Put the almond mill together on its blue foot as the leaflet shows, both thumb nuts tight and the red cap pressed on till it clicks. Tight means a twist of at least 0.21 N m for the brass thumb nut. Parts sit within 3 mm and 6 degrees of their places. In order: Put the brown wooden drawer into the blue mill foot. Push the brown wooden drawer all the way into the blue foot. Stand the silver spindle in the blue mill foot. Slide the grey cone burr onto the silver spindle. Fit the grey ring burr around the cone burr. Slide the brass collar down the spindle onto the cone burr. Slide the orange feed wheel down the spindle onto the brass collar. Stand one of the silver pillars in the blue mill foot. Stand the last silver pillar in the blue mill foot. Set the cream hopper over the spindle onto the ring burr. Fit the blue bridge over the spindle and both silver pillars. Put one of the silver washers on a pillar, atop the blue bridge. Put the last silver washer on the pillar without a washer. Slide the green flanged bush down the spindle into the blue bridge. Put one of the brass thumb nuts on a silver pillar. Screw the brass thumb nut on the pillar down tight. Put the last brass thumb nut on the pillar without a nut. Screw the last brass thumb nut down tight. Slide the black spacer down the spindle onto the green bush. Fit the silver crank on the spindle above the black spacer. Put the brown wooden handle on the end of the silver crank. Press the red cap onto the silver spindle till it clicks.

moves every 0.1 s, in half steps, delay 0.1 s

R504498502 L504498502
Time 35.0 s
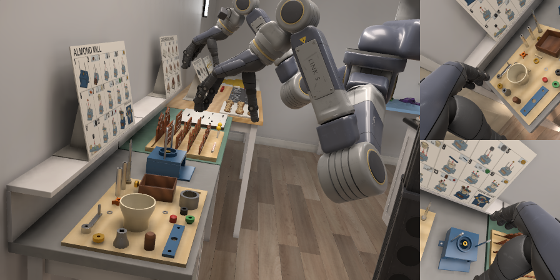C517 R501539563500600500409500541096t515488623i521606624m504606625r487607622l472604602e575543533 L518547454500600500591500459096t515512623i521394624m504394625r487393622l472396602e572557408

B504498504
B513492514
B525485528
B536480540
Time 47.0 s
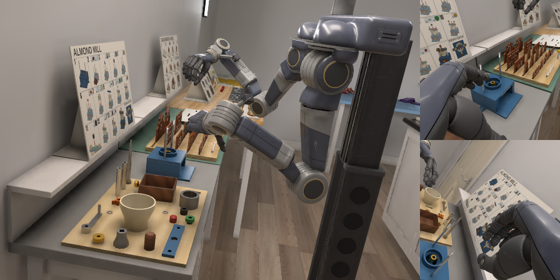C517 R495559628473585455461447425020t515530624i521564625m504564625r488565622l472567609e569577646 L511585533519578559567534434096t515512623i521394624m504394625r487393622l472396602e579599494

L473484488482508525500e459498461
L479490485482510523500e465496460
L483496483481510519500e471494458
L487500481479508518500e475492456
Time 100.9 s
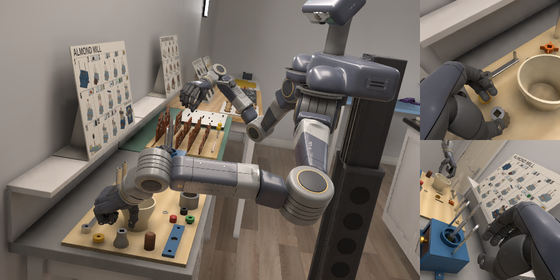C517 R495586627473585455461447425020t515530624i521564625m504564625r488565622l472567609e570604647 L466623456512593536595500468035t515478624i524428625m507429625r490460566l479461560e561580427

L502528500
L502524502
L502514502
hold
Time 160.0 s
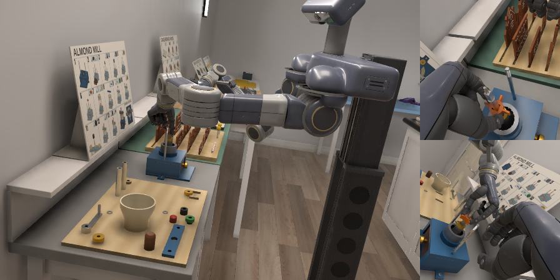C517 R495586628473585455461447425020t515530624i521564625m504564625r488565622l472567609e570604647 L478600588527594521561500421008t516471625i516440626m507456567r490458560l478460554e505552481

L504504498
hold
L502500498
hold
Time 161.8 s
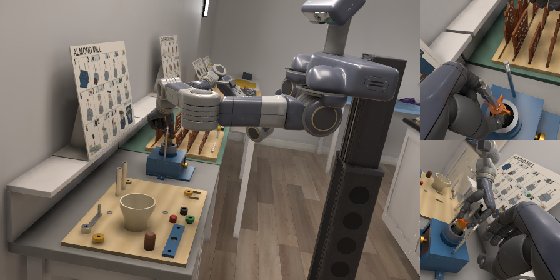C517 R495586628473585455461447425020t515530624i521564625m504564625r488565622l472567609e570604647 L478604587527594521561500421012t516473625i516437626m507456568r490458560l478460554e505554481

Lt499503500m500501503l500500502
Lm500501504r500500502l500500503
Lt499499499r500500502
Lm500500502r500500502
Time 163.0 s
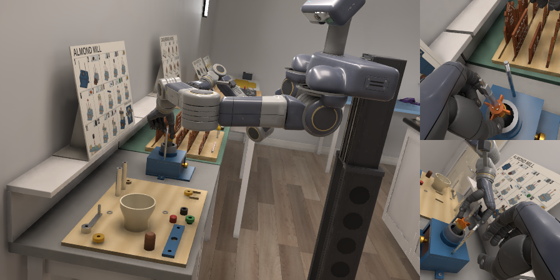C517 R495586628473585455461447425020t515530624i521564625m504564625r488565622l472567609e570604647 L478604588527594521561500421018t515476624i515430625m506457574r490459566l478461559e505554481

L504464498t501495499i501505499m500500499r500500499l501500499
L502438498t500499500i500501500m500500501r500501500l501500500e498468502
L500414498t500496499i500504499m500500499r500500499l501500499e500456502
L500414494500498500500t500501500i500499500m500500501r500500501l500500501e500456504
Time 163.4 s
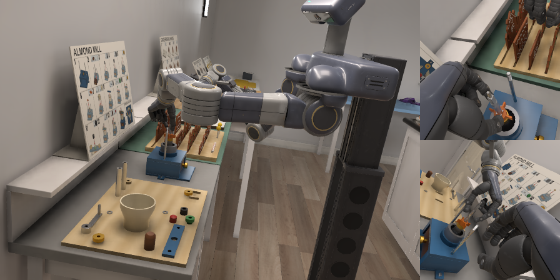C517 R495586628473585455461447425020t515530624i521564625m504564625r488565622l472567609e570604647 L478591588527594521561500421014t515474624i515433625m506457574r490460566l479461559e505548481

L499436488500496500500t500497500i500504500m500500499r500500499l500500499e504468494
L490470469500488500500t500493499i501507499m500500497r500500497l500500498e506480477
L476504444500476500500l501500497e513490453
L466526424500466500500t499504501i499496501m500500502r500500502l500500502e518498439
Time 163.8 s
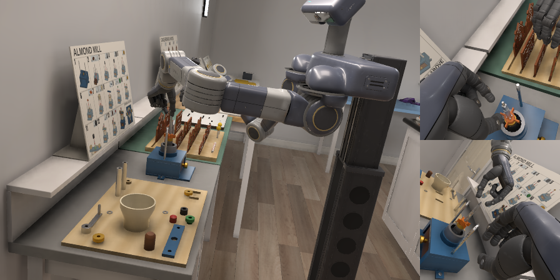C517 R495586628473585455461447425020t515530624i521564625m504564625r488565622l472567609e570604647 L475584581524594524569500428005t516467623i516439624m506457571r490460563l479461557e506542475

L462536413500462500500m500500502r500500502l500500502e521498436
L461538409500460500500m500500502r500500502e525498436
L459538409500458500500m500499501r500500501l500500501e526494444
L459538409500458500500i500499500e525498452
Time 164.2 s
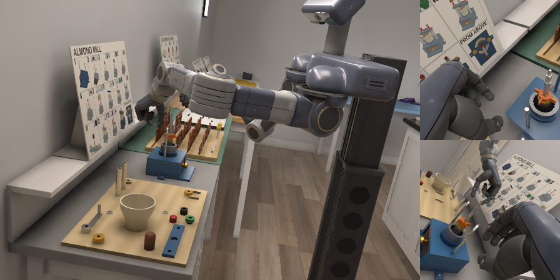C517 R495586627473585455461447425020t515530624i521564625m504564625r488565622l472567609e570604647 L465593562516594530588500452015t514474624i515432625m506457573r490460566l478461559e512541461

L459538409500460500500e525498456
L461538411500460500500e523498462
L461538411500460500500e520506468
L464534420500464500500e516508475
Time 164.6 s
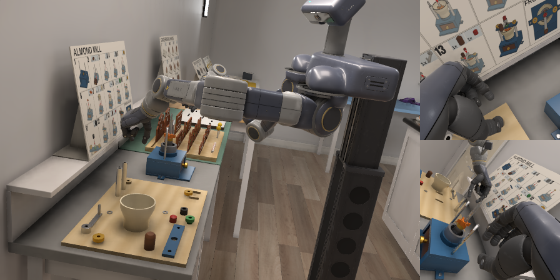C517 R495586627473585455461447425020t515530624i521564625m504564625r488565622l472567609e570604647 L455601543507594534598500481016t514474624i515432625m506456574r490460566l478461560e517541452

L471528436498470500500
L483518457498480500500
hold
L500500496500498500500
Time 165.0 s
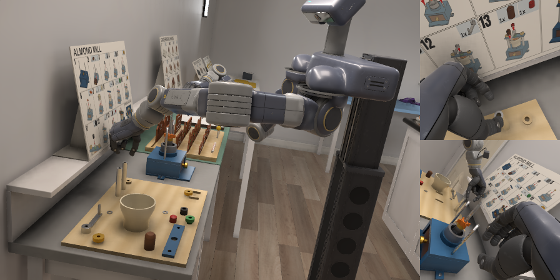C517 R495586627473585455461447425020t515530624i521564625m504564625r488565622l472567609e570604647 L450606533502594534600500497016t514474624i515432625m506456574r490460566l478461560e519543449

hold
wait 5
L504498502
hold
hold
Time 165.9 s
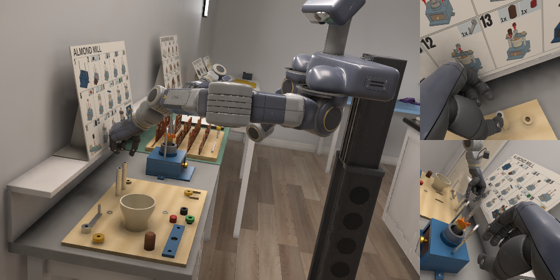C517 R495586627473585455461447425020t515530624i521564625m504564625r488565622l472567609e570604647 L451606533502594534600500497016t514474624i515432625m506456574r490460566l478461560e519543449

hold
L502516498
L502534498
L502538498e496518502
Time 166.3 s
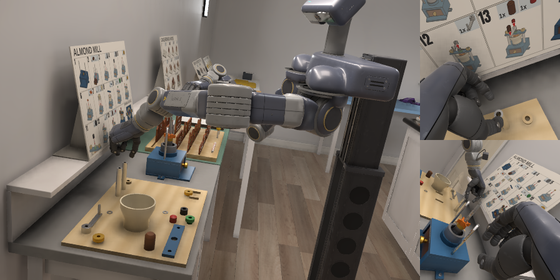C517 R495586627473585455461447425020t515530624i521564625m504564625r488565622l472567609e570604647 L451609533502594534600500497016t514474624i515432625m506456574r490460566l478461560e518545449

L502534498
L502526498
L504522498
L504512498
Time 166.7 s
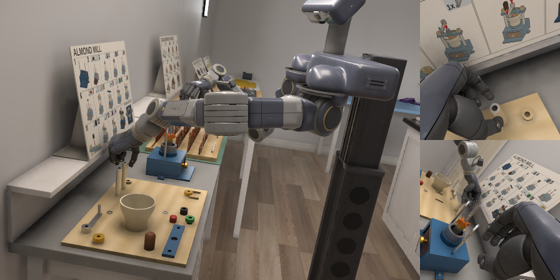C517 R495586627473585455461447425020t515530624i521564625m504564625r488565622l472567609e570604647 L451616533502594534600499497016t514474624i515432625m506456574r490460566l478461560e518548450

hold
L502498500
hold
Lt501496500i500504500
Lt501495500i500505500
Lt500495500i500505500
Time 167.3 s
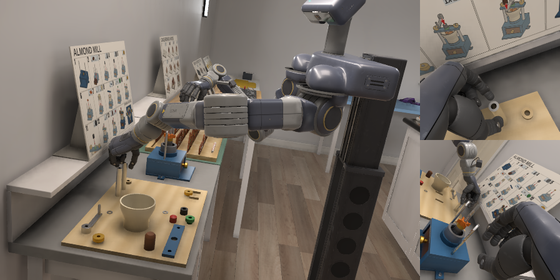C517 R495586627473585455461447425020t515530624i521564625m504564625r488565622l472567609e570604647 L451616533502594534600500497013t515473624i515433626m506456574r490460566l478461560e518549450

Lt500496500i500505500
Lt500496500i500505500
Lt500496500i500506500
Lt500498500
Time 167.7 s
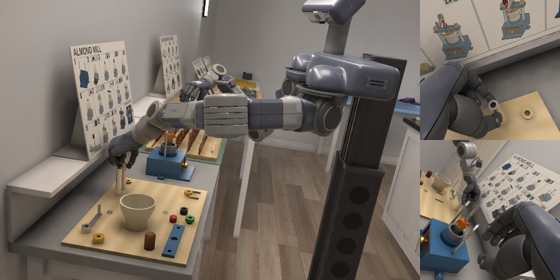C517 R495586627473585455461447425020t515530624i521564625m504564625r488565622l472567609e570604647 L451616533502594534600500497006t515468624i515439626m506456574r490460566l478461560e518549450

Lt500496499i501505499r500500499l501500499
Lt501492497i502508497m500500497r500500497l501500497
Lt501491497
Lt501489497i501510497m500500497r500500497l501500497
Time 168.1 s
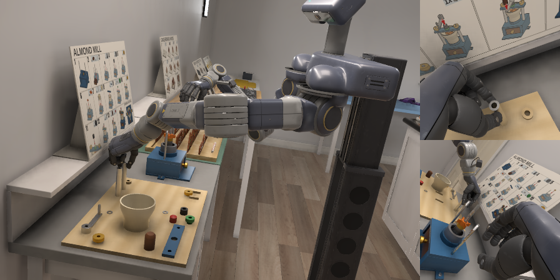C517 R495586627473585455461447425020t515530624i521564625m504564625r488565622l472567609e570604647 L451616533502594534600500497004t515467624i516441626m506456572r490460564l479461558e518549450

Lm500500497r500500497l501499497
Lm500500497r500500497
Li502511496m500500497r500500497l500500498
Lt501489497m500500497r500499497l500500498
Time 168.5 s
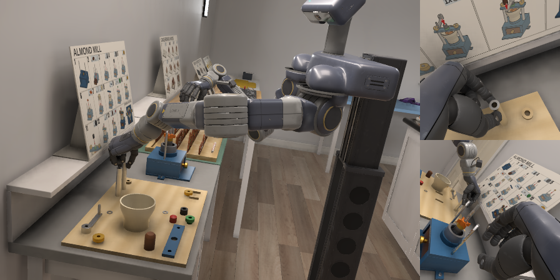C517 R495586627473585455461447425020t515530624i521564625m504564625r488565622l472567609e570604647 L451616533501594534600500497003t515467624i516441626m507456569r490460561l479460555e518549450

L502498500m500500497l500500498
L502486500m500500497r500499498l500499498
L502472498
L502468498m500500497r500499498l500499499
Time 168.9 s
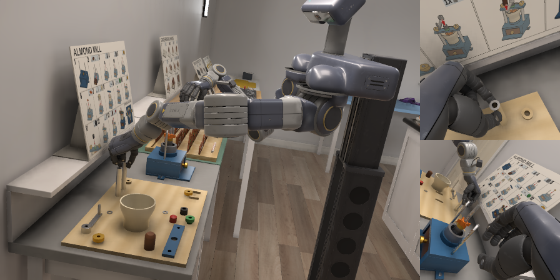C517 R495586627473585455461447425020t515530624i521564625m504564625r488565622l472567609e570604647 L451615533502594534600500497003t515467624i516442625m507456566r490459558l479460552e518548450

L504466502e500476502
L509458517500506502500e497472508
L517450537500512500500m500499500r499499499l500499499e491472517
L524442558500518500500
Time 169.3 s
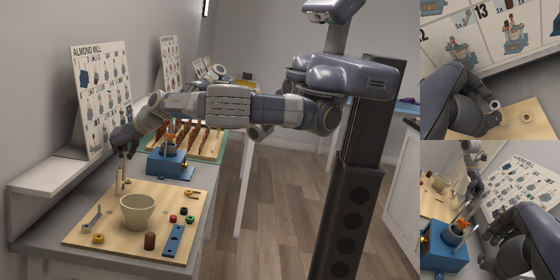C517 R495586627473585455461447425020t515530624i521564625m504564625r488565622l472567609e570604647 L452606536502594534600500494003t515467624i516442625m507456563r490458556l478459551e518541451

L528436576500522500500
L528436582500522500500e477474544
L526436584500520500500e476472552
L524436584500518500500e476476556
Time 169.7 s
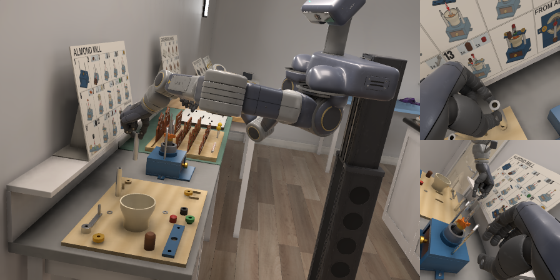C517 R495586627473585455461447425020t515530624i521564625m504564625r488565622l472567609e570604647 L457593552507594533598500479004t515467624i516442625m507455563r490458556l478458551e513535460

L522436585500520500500e476484558
L522436585500520500500e478486560
L522436585502520500500e481486564
L522436585502520500500e483486569
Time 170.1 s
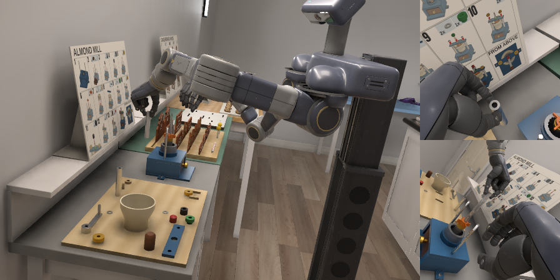C517 R495586628473585455461447425020t515530624i521564625m504564625r488565622l472567609e570604647 L462579571513594532593500464004t515467624i516442625m507455563r490458556l478458551e509531473

L524438584500520500500e485488573
L532444586500520500500e489490575
L540452583502520500500e493492571
L553474568502522502500e496498552
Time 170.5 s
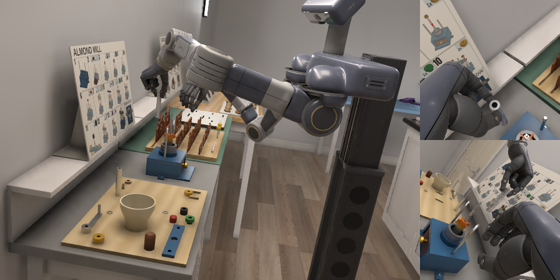C517 R495586628473585455461447425020t515530624i521564625m504564625r488565622l472567609e570604647 L469566591518594529587499450004t515467624i516442625m507455563r490458556l478458551e507529489

L560498550500522502500
L546514529500514500500
L529524514502506500500
L514528503502502500500
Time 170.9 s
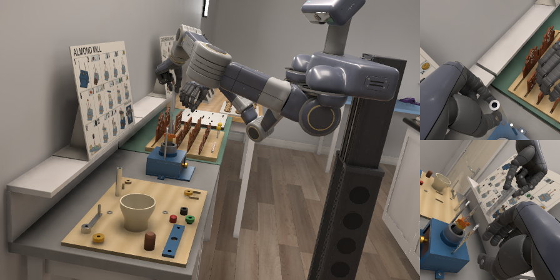C517 R495586628473585455461447425020t515530624i521564625m504564625r488565622l472567609e570604647 L479566601521594527579500439004t515467624i516442625m507455563r490458556l478458550e506530494

L506528500
L504516498
hold
L502498498500500500500
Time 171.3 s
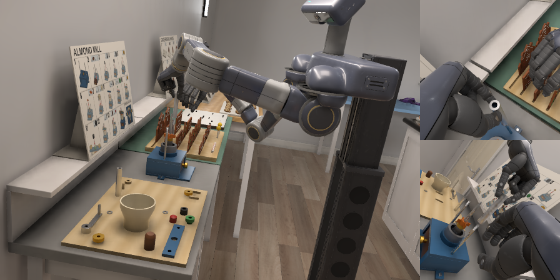C517 R495586628473585455461447425020t515530624i521564625m504564625r488565622l472567609e570604647 L480571601521594527579500439004t515467624i516442625m507455563r490458556l478458550e506532493

hold
hold
hold
hold
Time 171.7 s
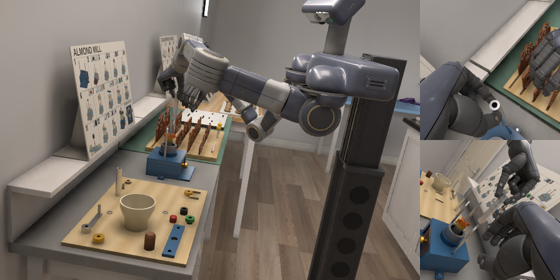C517 R495586628473585455461447425020t515530624i521564625m504564625r488565622l472567609e570604647 L480571602521594527579500439004t515467624i516442625m507455563r490458556l478458550e506532494

L502498496t502488497r500499500
L502498494
hold
hold
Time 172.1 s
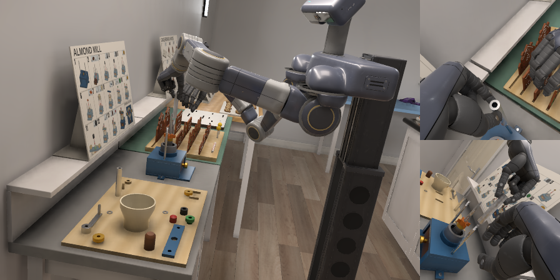C517 R495586628473585455461447425020t515530624i521564625m504564625r488565622l472567609e570604647 L480571601521594527579500439003t516466625i516441626m507455563r490457556l478458550e506532493

hold
L502502498
L502504496502500502500
L502506496
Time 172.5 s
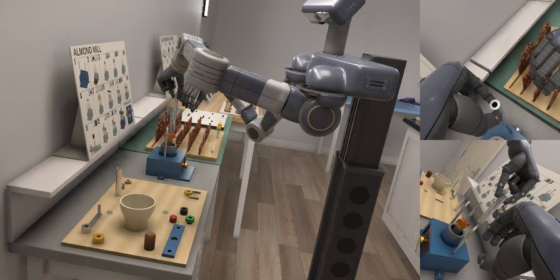C517 R495586628473585455461447425020t515530624i521564625m504564625r488565622l472567609e570604647 L480572601521594527579500439003t516466625i516441626m507455563r490457556l478458550e505533493

L502506496502500500500
L504504498
L504504498
L502506498e500498502
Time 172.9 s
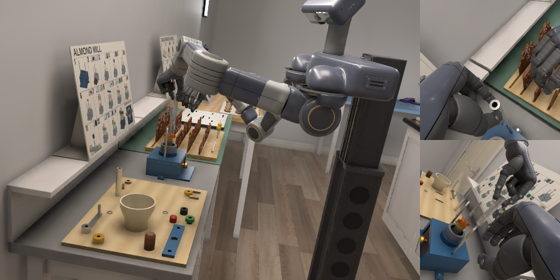C517 R495586628473585455461447425020t515530624i521564625m504564625r488565622l472567609e570604647 L480573601521594528579501439003t516466625i516441626m507455563r490457556l478458550e505534492

L502508498
hold
hold
L502500498
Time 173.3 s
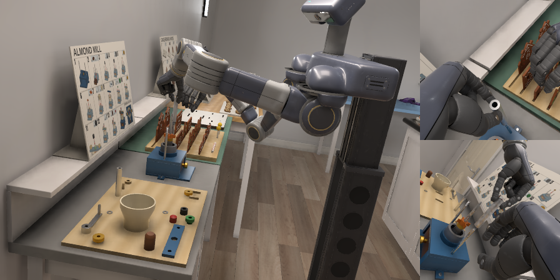C517 R495586628473585455461447425020t515530624i521564625m504564625r488565622l472567609e570604647 L480574601521594528579501439003t516466625i516441626m507455563r490457556l478458550e505533492

hold
hold
hold
L502528498
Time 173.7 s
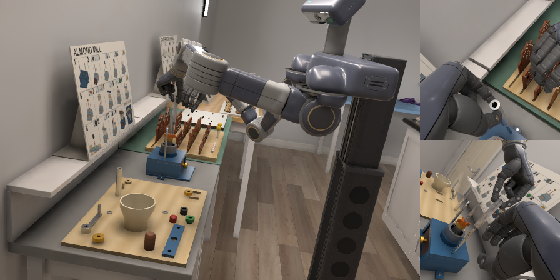C517 R495586628473585455461447425020t515530624i521564625m504564625r488565622l472567609e570604647 L480575601521594528579501439003t516466625i516441626m507455563r490457556l478458550e505533492

L502560498
L502580496e494536498
L502584496e494536502
L504578498e494540504
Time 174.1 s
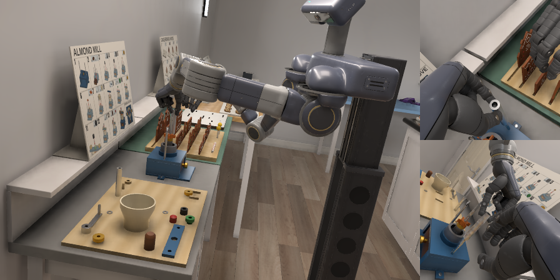C517 R495586628473585455461447425020t515530624i521564625m504564625r488565622l472567609e570604647 L480591601521594528579501439003t516466625i516441626m507455563r490457556l478458550e504541492

L504566498e496532504
L504546498
L502528498
L502512498
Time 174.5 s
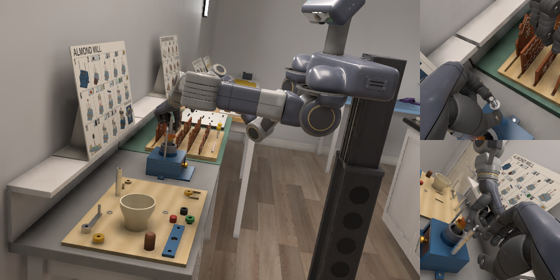C517 R495586628473585455461447425020t515530624i521564625m504564625r488565622l472567609e570604647 L480602601521594528579501439003t516466625i516441626m507455563r490457556l478458550e503546492

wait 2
Lt500492498i501508498
Lt500497499i500503499
Lt500501500i500499500
Lt500502500i500498500
Lt500503500i500497500
